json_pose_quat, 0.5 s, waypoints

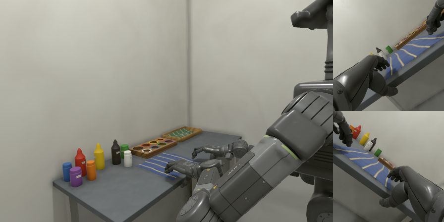R 533 -87 10, 56 16 -82, 79 21 58, 70, tips 15 4 124, 21 89 125, 4 90 125, -13 90 121, -28 92 108. L 513 121 9, 58 -1 -81, -81 1 -58, 70, tips 15 -4 125, 21 -90 126, 4 -89 125, -12 -90 122, -27 -88 109. Base. Camera -66 754 448, 70 -70 -16, -71 -70 -3
{"right": {"position": [0.533, -0.087, 0.010], "rotation": [0.182, 0.580, 0.756, 0.243], "gripper": 0.070, "thumb": [0.015, 0.004, 0.124], "index": [0.021, 0.089, 0.125], "middle": [0.004, 0.090, 0.125], "ring": [-0.013, 0.090, 0.121], "little": [-0.028, 0.092, 0.108]}, "left": {"position": [0.513, 0.121, 0.009], "rotation": [0.214, -0.668, 0.679, -0.216], "gripper": 0.070, "thumb": [0.015, -0.004, 0.125], "index": [0.021, -0.090, 0.126], "middle": [0.004, -0.089, 0.125], "ring": [-0.012, -0.090, 0.122], "little": [-0.027, -0.088, 0.109]}, "base": [0.000, 0.000, 0.000]}

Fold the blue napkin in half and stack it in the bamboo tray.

{"right": {"position": [0.537, -0.086, -0.011], "rotation": [0.234, 0.561, 0.732, 0.308], "gripper": 0.071, "thumb": [0.015, 0.005, 0.124], "middle": [0.004, 0.089, 0.125], "ring": [-0.013, 0.089, 0.121], "little": [-0.028, 0.092, 0.109]}, "left": {"position": [0.517, 0.119, -0.012], "rotation": [0.273, -0.647, 0.658, -0.273], "gripper": 0.071, "index": [0.021, -0.089, 0.126], "middle": [0.004, -0.090, 0.125], "little": [-0.028, -0.092, 0.108]}}
